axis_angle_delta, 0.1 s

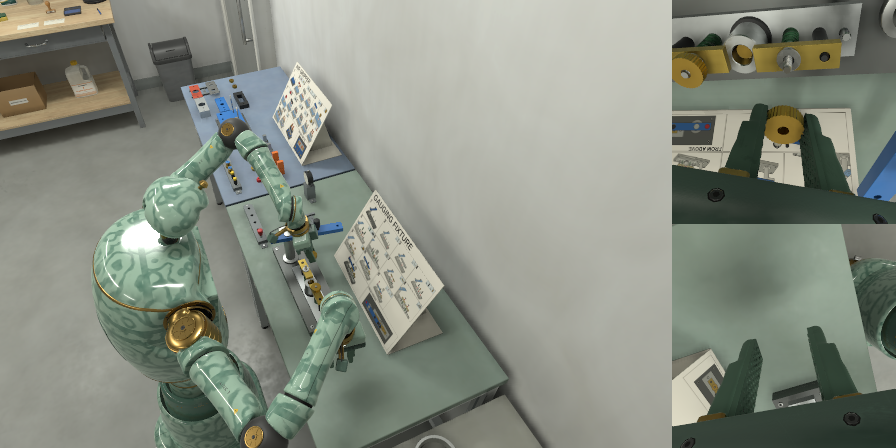R 392 -387 211, 0 0 -100, -99 13 0, 38. L 461 3 161, 23 -8 -97, 30 95 -1, 27. Base. Camera 182 -898 1252, 26 65 -71, 92 -39 -2

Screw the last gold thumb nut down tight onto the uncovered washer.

right position: 0.0 0.0 0.0
left position: -2.1 0.2 -1.9; rotation: 0.01 0.06 1.00 6.7; gripper: 0.1
base: 0.0 0.0 0.0
